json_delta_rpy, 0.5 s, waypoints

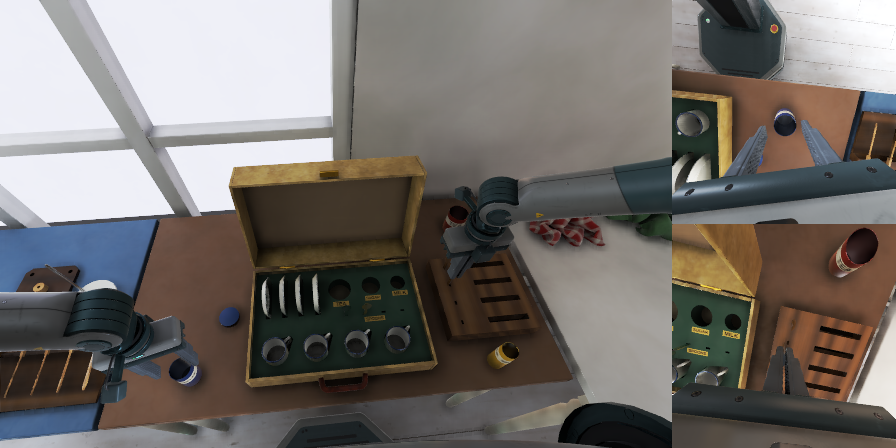R 474 -329 117, 1 0 -100, 8 -100 0, 5. L 325 307 103, 0 0 -100, -25 97 0, 64. Base. Head -5 53. Camera 128 -8 803, 60 -6 -80, -9 -100 0

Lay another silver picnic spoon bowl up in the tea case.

{"right": {"position": {"x": -25.9, "y": 86.5, "z": 23.1}, "rotation": {"roll": -0.1, "pitch": 0.3, "yaw": 42.1}, "grip": 0.00}, "left": {"position": {"x": 0.6, "y": 0.8, "z": -0.3}, "rotation": {"roll": -0.1, "pitch": 0.0, "yaw": 0.0}}, "base": {"forward": -0.1, "left": 0.0, "turn_left": 0.0}}
